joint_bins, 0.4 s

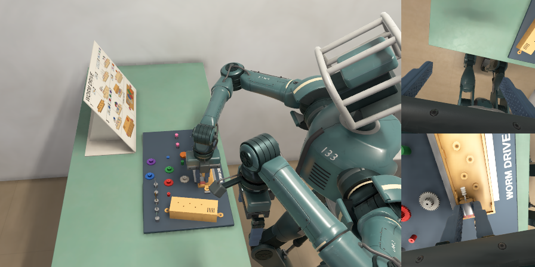R joints 80 47 -93 112 -100 84 -24, 411 -179 36, 0 -1 -100, -100 0 0, 19. L joints 131 51 -97 111 -57 103 -117, 359 208 326, 0 0 -100, 0 -100 0, 110. Torso joints 344. Base. Camera 544 720 1047, -10 -74 -66, -99 11 2

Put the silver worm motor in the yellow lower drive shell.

130 130 123 127 129 123 126 0 127 128 128 128 128 127 128 255 129 128 128 128
